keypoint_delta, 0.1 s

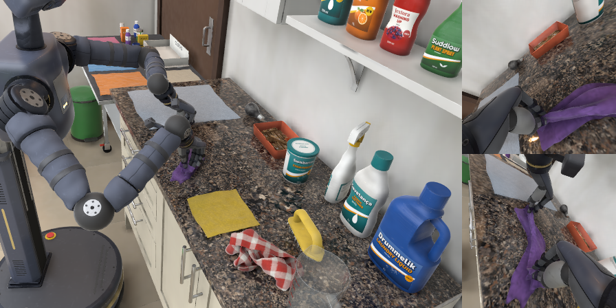R -58 742 1011, 0 100 0, 37 0 93, 0, tips 13 39 125, 21 52 126, 3 51 126, -12 47 122, -27 49 109. L -84 743 1221, 0 100 0, -85 0 -52, 0, tips 16 -38 125, 22 -53 126, 5 -51 126, -12 -46 122, -28 -49 110. Base. Camera 1509, 7 56 82, 99 -12 0

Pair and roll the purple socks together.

R497509499t506538480i498477489m501489494r500500500l500500500 L498508499501500499501500499t504462480i496524489m500509495r500499500l501499500 B500500500
